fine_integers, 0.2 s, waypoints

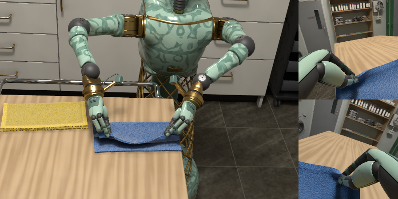R 587 -252 902, 40 40 -82, 91 -27 31, 0, tips 15 29 105, 14 43 106, 5 38 53. L 579 -72 902, 32 -63 -71, -94 -12 -31, 0, tips 15 -32 105, 14 -44 106, 6 -38 53. Camera 1692 -258 1869, -79 9 -60, 5 100 7
58668,-25178,90240,-22795,-18583,-9064,0,1456,2940,10504,1388,4331,10554,534,3784,5284,57928,-7176,90222,19160,-18976,10552,0,1495,-3214,10515,1381,-4378,10568,556,-3753,5310

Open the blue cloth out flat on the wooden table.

58055,-25177,90637,-22667,-18717,-8889,0,1444,4426,10010,1692,2798,9974,534,3786,5273,57301,-7211,90653,19193,-18954,10405,46,1426,-4705,9966,1672,-2809,9927,556,-3705,5320
